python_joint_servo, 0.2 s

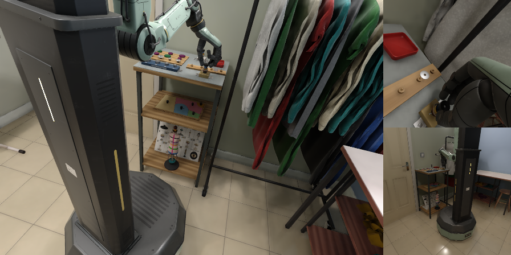R joints -9 -4 114 -30 -88 52, 513 -26 889, 0 0 -100, 67 -74 0, 21, tips 20 36 148, 30 75 150, 8 76 149, -14 49 80. Torso joints 733. Base. Camera -347 -453 1209, 71 37 -60, 54 -83 13
arm.servo_j([-0.154, -0.075, 1.993, -0.528, -1.534, 0.907])
arm.gripper.move(0.021)
arm.move_thumb(0.020, 0.036, 0.148)
arm.move_index(0.030, 0.075, 0.150)
arm.move_middle(0.008, 0.076, 0.149)
arm.move_ring(-0.014, 0.049, 0.080)
torso.move(0.733)
base.move(0.000, 0.000, 0.000)

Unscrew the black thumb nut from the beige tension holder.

arm.gripper.move(0.015)
arm.move_index(0.030, 0.070, 0.150)
arm.move_middle(0.008, 0.072, 0.149)
